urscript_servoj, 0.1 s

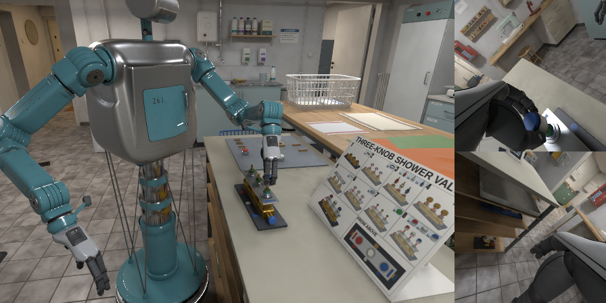R joints -28 48 10 102 45 -36 5, 331 -461 798, 0 0 -100, 100 0 0, 96, tips 15 -12 123, 21 106 124, 4 106 125. L joints 49 9 -39 78 42 -72 -13, 555 25 947, 0 0 -100, -64 77 0, 30, tips 15 -24 125, 24 -68 125, 6 -70 125. Torso joints 377. Base. Camera 915 -680 1337, -56 75 -36, 80 60 1
servoj([-0.4867, 0.8344, 0.1664, 1.7820, 0.7803, -0.6271, 0.0803]) # right
rq_move(0) # right
set_thumb([0.015, -0.012, 0.123]) # right
set_index([0.021, 0.106, 0.124]) # right
set_middle([0.004, 0.106, 0.125]) # right
servoj([0.8505, 0.1499, -0.6803, 1.3554, 0.7246, -1.2600, -0.2215]) # left
rq_move(176) # left
set_thumb([0.015, -0.024, 0.125]) # left
set_index([0.024, -0.068, 0.125]) # left
set_middle([0.006, -0.070, 0.125]) # left
set_torso([0.377])
set_base([0.000, 0.000, 0.0000])

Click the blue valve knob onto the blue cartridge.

servoj([0.8433, 0.1489, -0.6827, 1.3451, 0.7227, -1.2455, -0.2288]) # left
rq_move(215) # left
set_thumb([0.017, -0.043, 0.120]) # left
set_index([0.023, -0.058, 0.123]) # left
set_middle([0.007, -0.061, 0.122]) # left
set_base([0.000, 0.000, 0.0005])
